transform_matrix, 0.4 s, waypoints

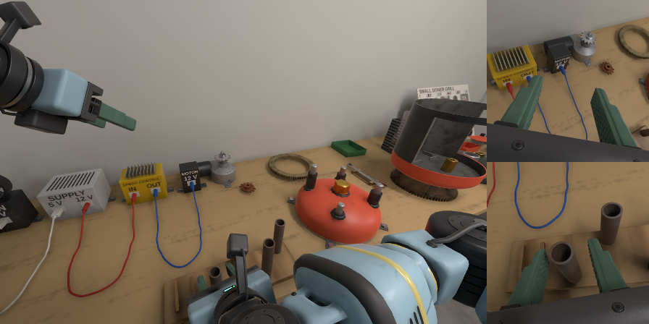R 448 47 74, 72 34 -61, 43 -90 0, 44. L 577 226 324, 76 -21 -61, -26 -97 1, 54. Base. Camera 245 -1 435, 86 -1 -50, -1 -100 0
right matrix: 0.548 0.430 0.717 0.448 0.262 -0.903 0.341 0.047 0.794 0.001 -0.608 0.074; gripper: 0.044
left matrix: 0.594 -0.256 0.763 0.577 -0.148 -0.967 -0.209 0.226 0.791 0.011 -0.612 0.324; gripper: 0.054
base: 0.000 0.000 0.000

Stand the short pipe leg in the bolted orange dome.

right matrix: 0.549 0.430 0.717 0.447 0.261 -0.903 0.341 0.047 0.794 0.000 -0.608 0.073; gripper: 0.004
left matrix: 0.593 -0.256 0.763 0.577 -0.148 -0.967 -0.209 0.226 0.791 0.011 -0.612 0.324
